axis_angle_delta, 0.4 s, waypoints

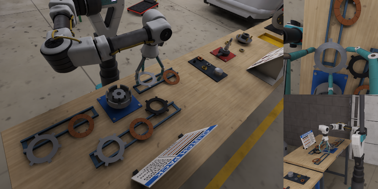R 457 4 76, 0 0 -100, 94 -33 0, 114, tips 0 -63 199, 55 31 200, -56 32 199. Base. Camera 894 -400 621, -49 43 -76, 59 80 8

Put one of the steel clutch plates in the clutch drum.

position: 1.2 -9.6 3.8; rotation: 0.00 0.03 -1.00 5.5; gripper: 9.9; thumb: 0.0 2.0 0.0; index: -2.8 -1.5 -0.2; middle: 2.9 -1.7 -0.2
base: 0.0 0.0 0.0
